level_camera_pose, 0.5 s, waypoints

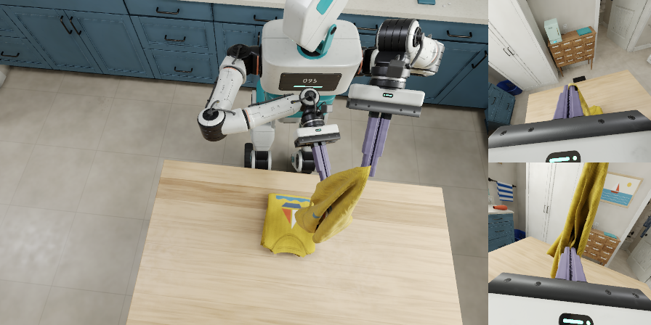R 240 851 309, 16 19 -97, -98 -11 -19, 3. L 256 594 243, -12 61 -78, -98 7 20, 2. Base. Camera 1155, 0 92 40, 100 0 0
R560713327516519403402489481003 L564648311488561422402507520002 B500500500

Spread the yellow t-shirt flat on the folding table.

R546706331530530409412472462000 L567649311488562423402503518000
